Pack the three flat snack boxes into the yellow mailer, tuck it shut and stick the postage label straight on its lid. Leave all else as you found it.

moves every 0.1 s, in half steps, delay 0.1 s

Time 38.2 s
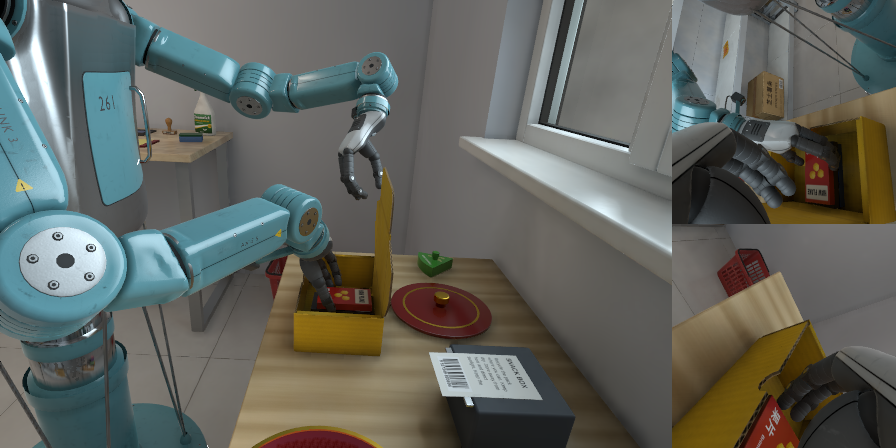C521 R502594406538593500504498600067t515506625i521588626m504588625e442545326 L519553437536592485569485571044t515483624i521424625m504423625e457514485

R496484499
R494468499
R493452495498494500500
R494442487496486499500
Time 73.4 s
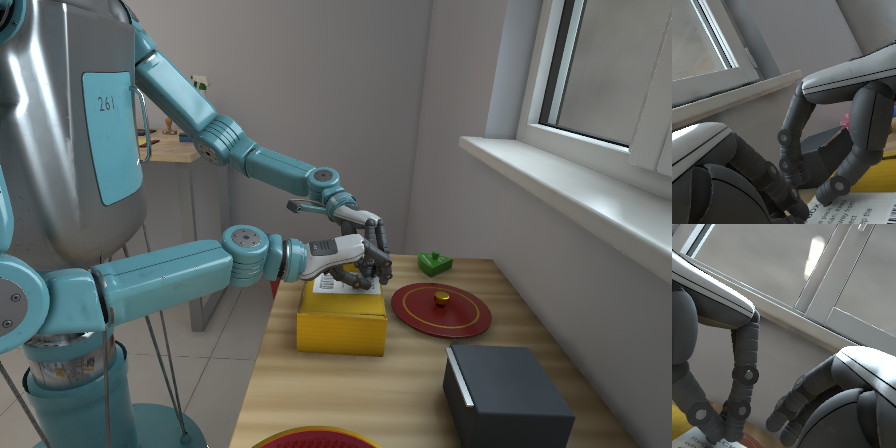C521 R519583399563572531576435496013t516534624i521562625m504562625e417558336 L518584410515580442436553556000t514459622i522450625m504452625e436542485

R467506502e467504500
R459506503t499494502e462504499
R455506504t499493502e460502497
R455506502t499492502e460500495
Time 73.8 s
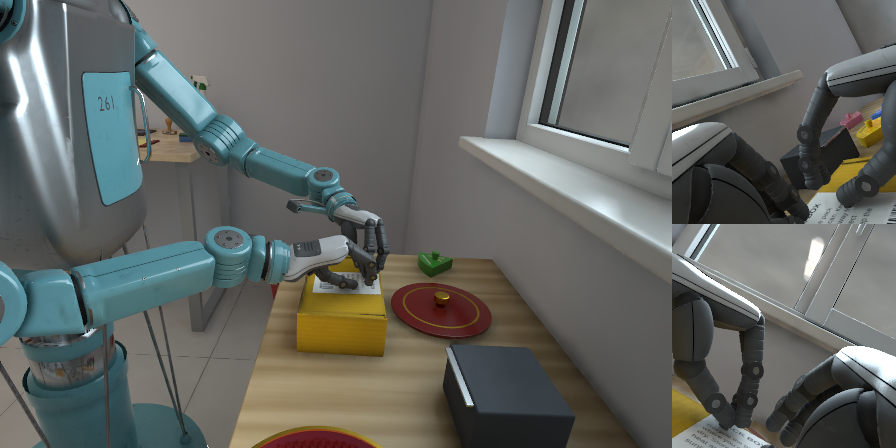C521 R512583400563572531576435496011t516536623i521562625m504562625e411559336 L518584410515580442436553556000t514459622i522450625m504452625e436542485

R455506502t498491502e460500495
R457506502e462500495
R461506503t498490502e466498496
R465506502t498490502e470498497 L498512502
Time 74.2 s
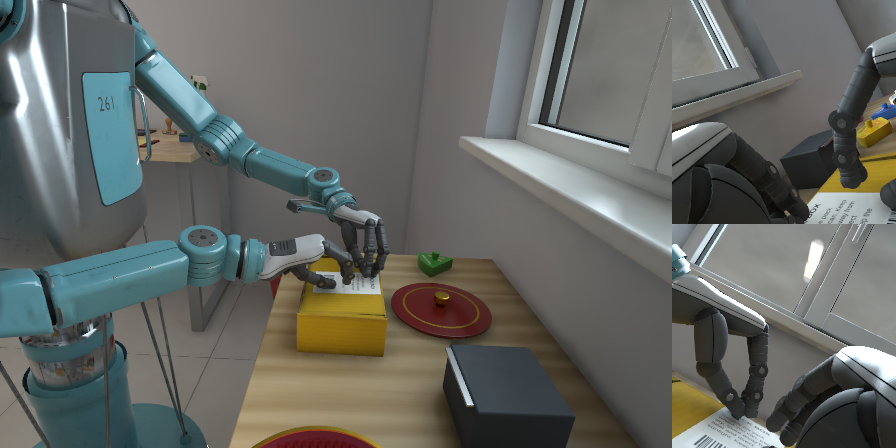C521 R503583400563572531576435496012t515535624i521562625m504562625e404559335 L518584410515580441436553555000t514459622i522450625m504452625e436542485

R477506502t498489502e480498498 L491512502
Rt498488502e492500499 L481512503
L465512502e482506529
Rt499487502 L453512501e477508538
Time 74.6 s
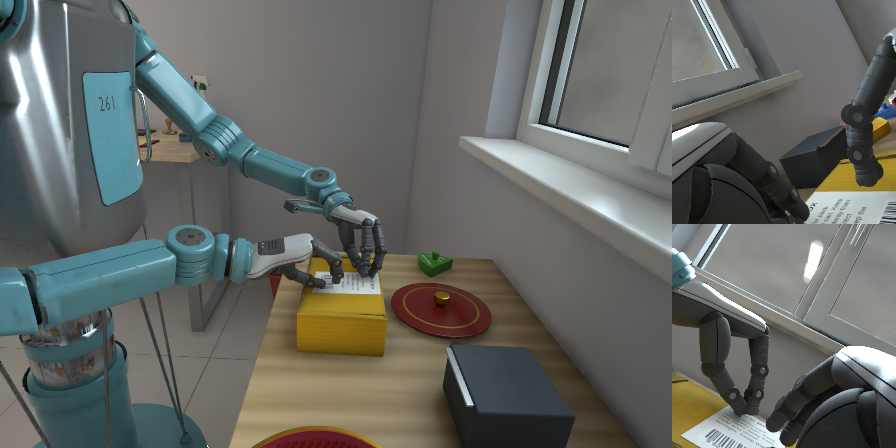C521 R499583400563571531576435496013t515534624i521562625m504562625e400558334 L516584410515580442436553555000t513459622i522451625m504449626e435543486

L446512504e472508542
Rt499487502 L444512504
Rt499486502 L442512504
L443512502
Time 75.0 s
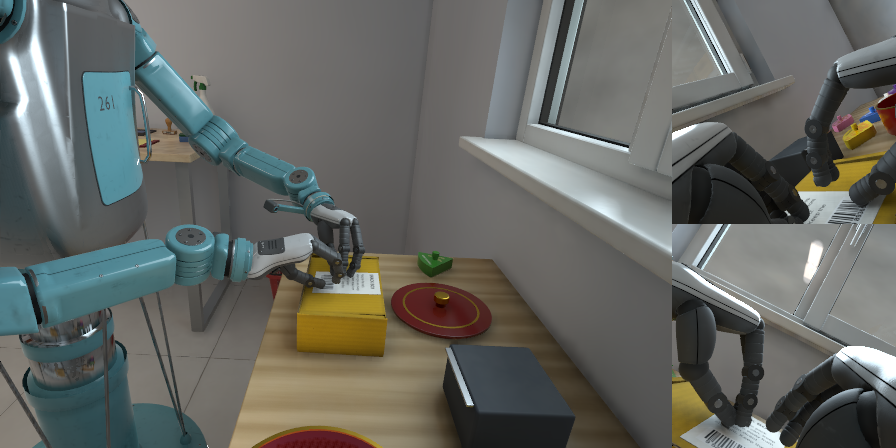C521 R500583400563571531576435496014t515533624i521562625m504562625e400558334 L506584411516580442436553555000t513459622i522451625m504448627e430544495

Rt499486502 L447510502
Rt499485502 L455510502
L471510501t501498500
hold
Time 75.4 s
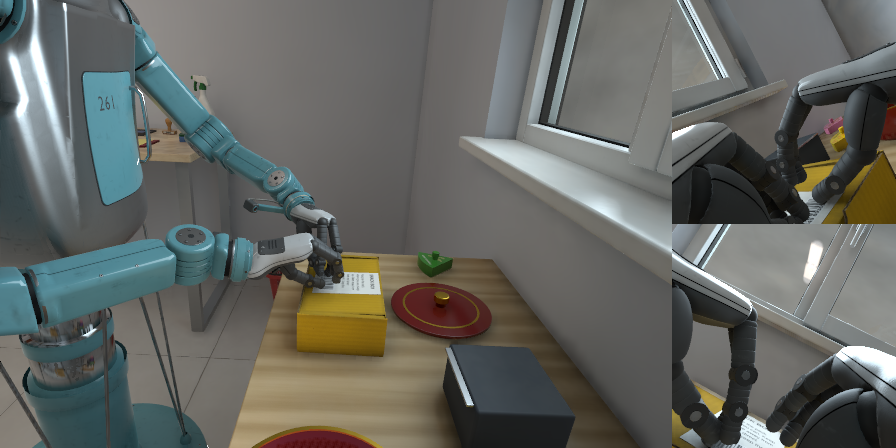C521 R500583400563571531576435496014t515533624i521562625m504562625e400558334 L497584411516580442436553555000t513459622i522451625m504448627e425544502

hold
Rt499485503
R496506499t500481502i500504500m500504500 L494506499m500504498
R496496499t500474501i500509501m500510500 L494494499t500505501i500496501m500498499
R496484499t500466499i500514501m500514500 L495480503t500515502i501485502m500491499
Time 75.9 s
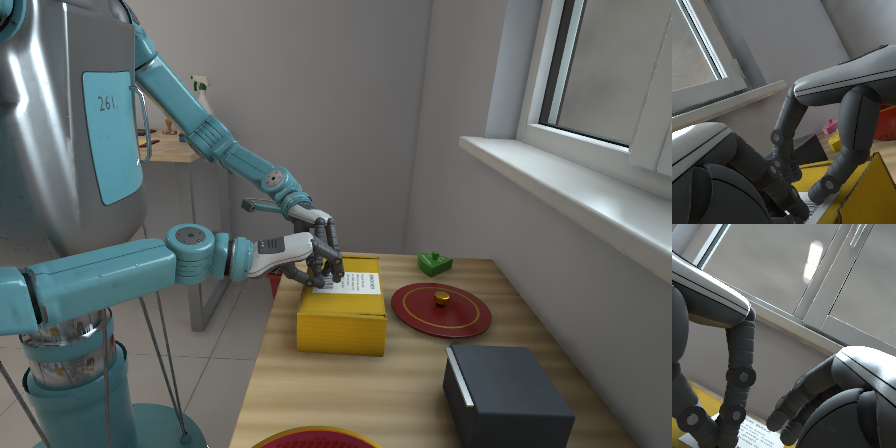C521 R499582400563571531576435496019t515530625i521564625m504564625e400558334 L496584411515580442435553555000t513458622i522450625m504449626e425544502

R496476491498498502500t500462496i500516500m500516500 L501470514502496500500t500521501i500477501m499478500
R495472481495498503500t499468496 L505470527504492499500t501518500m500483499
R495474462493498503500t500478496 L507472542508488499500i499488499m501486500
R493476448489498502500t499491497 L508476554513482498500t501504500m501494500
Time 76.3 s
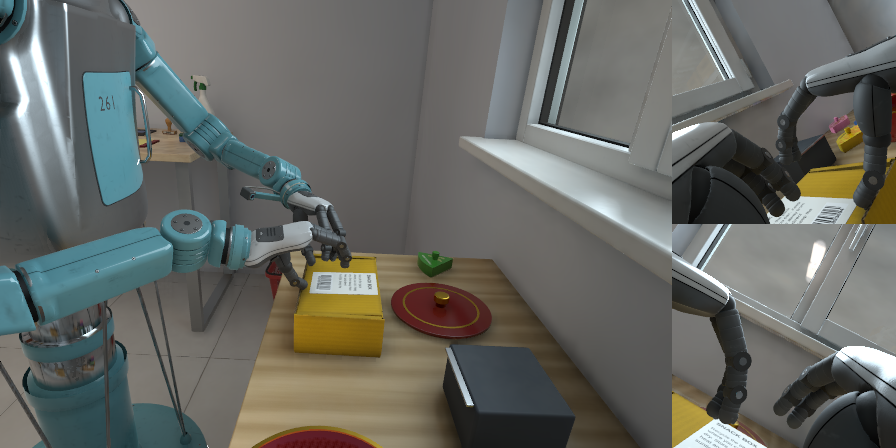C521 R499577397561573530577436498072t517494623i521581625m504581625e401557330 L496579415517581444433551554034t514478624i522429626m503430625e423544505

R495478440487498504500t499498499 L509478561515478497500
R495478440487496506500t501516503 L507478560517478497500
R495480440487496504500t501519503e508464434 L507476560517476497500t501500501
R495480440487498504500t501518502e505460440 L507476560517476497500
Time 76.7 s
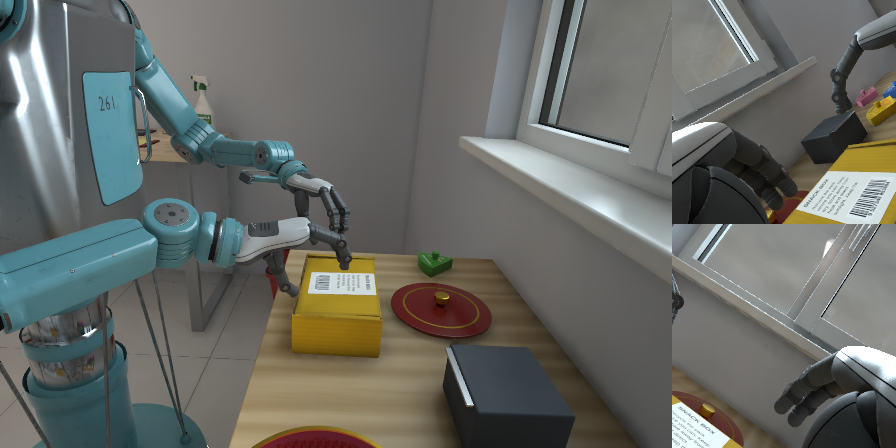C521 R498572385559577525579438505070t517497623i521582625m504582625e404551316 L498574428526586457426547549040t514481624i522426626m504426625e414547508

R496480442487498504500t498510501e507456442 L508474558515478497500
R496480444489498504500e506454444 L506474556513480496500
R496486455491498502500 L504480543511486498500
R498490469 L502486531508492499500
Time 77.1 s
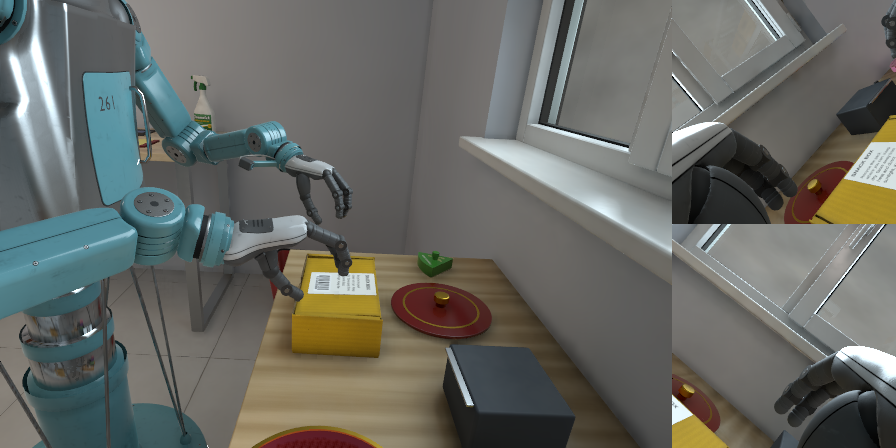C521 R497568372556580519580441512057t515510625i521582625m504582625e405542303 L500569441534590471420544541040t515481625i522426626m504426625e408549509

R499494484 L503492517504496499500
hold
L500500500
hold
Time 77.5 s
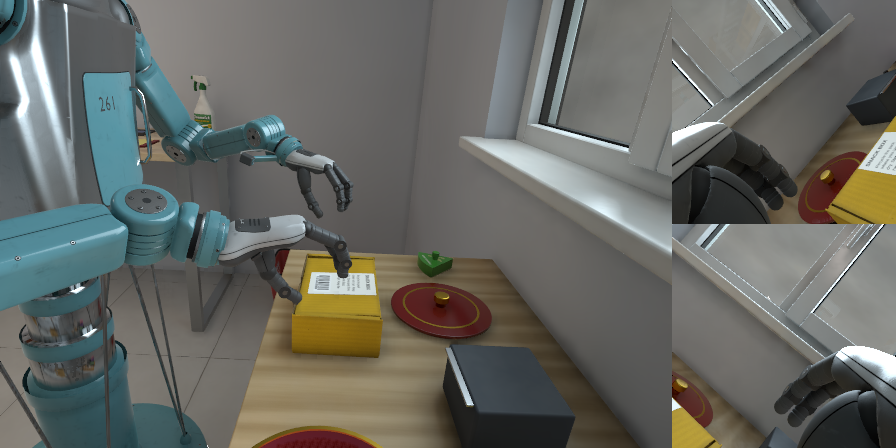C521 R496567369556581518580441513056t515511625i521582625m504582625e405538299 L500567444535590474419543540040t515481625i522426626m504426625e408548510

hold
hold
hold
hold
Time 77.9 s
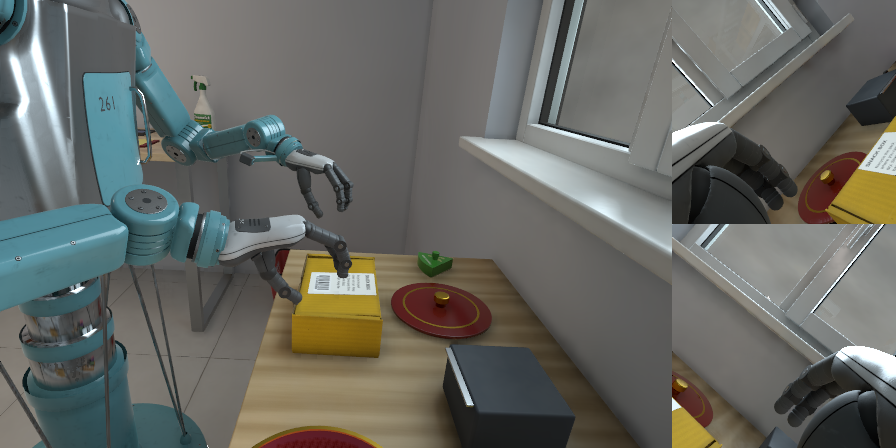C521 R496567369556581518580441512056t515511625i521582625m504582625e405538299 L500567444535590474419543540040t515481625i522426626m504426625e408548510

hold
hold
hold
hold
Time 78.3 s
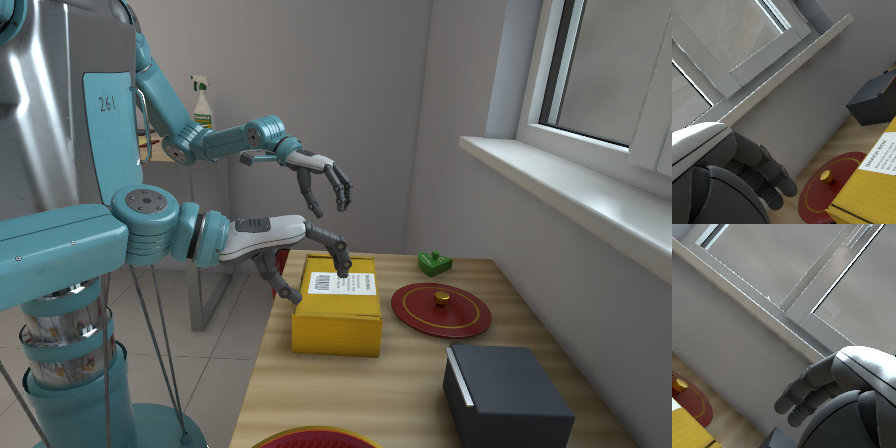C521 R496567369556581518580441512056t515511625i521582625m504582625e405538299 L500567444535590474419543540040t515481625i522426626m504426625e408548510

done
